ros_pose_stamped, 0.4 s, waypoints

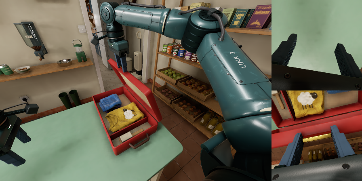R 555 -181 328, 1 -12 -99, 100 9 0, 50. L 414 228 169, 0 0 -100, -100 -8 0, 70. Base. Head -26 35. Camera 108 -38 522, 73 -35 -58, -43 -90 0
right_pose: {position: {x: 0.5551, y: -0.1811, z: 0.3284}, orientation: {x: 0.672, y: 0.738, z: -0.038, w: 0.044}}
right_gripper: {position: 0.0500}
left_pose: {position: {x: 0.4142, y: 0.2279, z: 0.1685}, orientation: {x: -0.734, y: 0.679, z: 0.001, w: 0.001}}
left_gripper: {position: 0.0699}
base: {forward: 0.0000, left: 0.0000, turn_left: 0.000}
head: {pan: -0.450, tilt: 0.619}

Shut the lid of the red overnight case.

right_pose: {position: {x: 0.5550, y: -0.1721, z: 0.3264}, orientation: {x: 0.673, y: 0.738, z: -0.034, w: 0.045}}
right_gripper: {position: 0.0471}
left_pose: {position: {x: 0.4136, y: 0.2276, z: 0.1678}, orientation: {x: -0.732, y: 0.682, z: -0.002, w: 0.004}}
base: {forward: -0.0001, left: -0.0005, turn_left: 0.000}
head: {pan: -0.447, tilt: 0.620}
